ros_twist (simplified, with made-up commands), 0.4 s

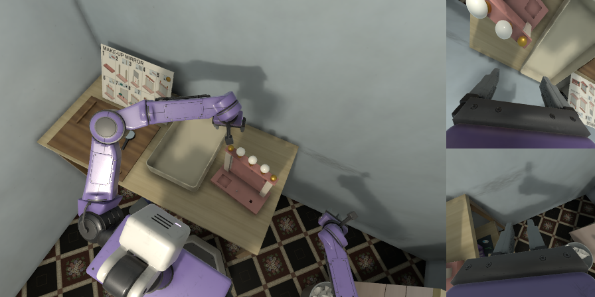R 553 -440 925, 70 -12 -71, -17 -98 -1, 30. L 580 85 1138, 28 2 -96, -36 93 -9, 86. Base. Camera 123 -106 1935, 41 19 -89, 50 -87 4

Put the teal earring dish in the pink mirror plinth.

right_twist: {linear: {x: 0.000, y: 0.000, z: 0.000}, angular: {x: 0.00, y: 0.00, z: 0.00}}
right_gripper: {position: 0.030}
left_twist: {linear: {x: 0.032, y: 0.265, z: -0.018}, angular: {x: -0.42, y: -0.55, z: 0.95}}
left_gripper: {position: 0.086}
cmd_vel: {linear: {x: 0.000, y: 0.000}, angular: {z: 0.000}}
